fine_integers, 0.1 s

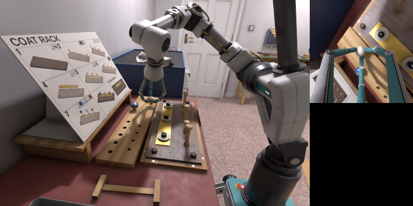R 589 -82 55, 12 -40 -91, -19 89 -41, 25, tips 0 -23 199, 16 9 199, -14 9 199. Base. Camera 485 605 362, 11 -90 -42, -99 -13 3
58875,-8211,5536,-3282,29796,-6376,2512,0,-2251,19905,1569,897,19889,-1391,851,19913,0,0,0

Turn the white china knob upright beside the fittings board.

58885,-8006,5606,-3367,28794,-9340,1018,0,-1546,19719,871,477,19603,-491,150,19613,4,1,0
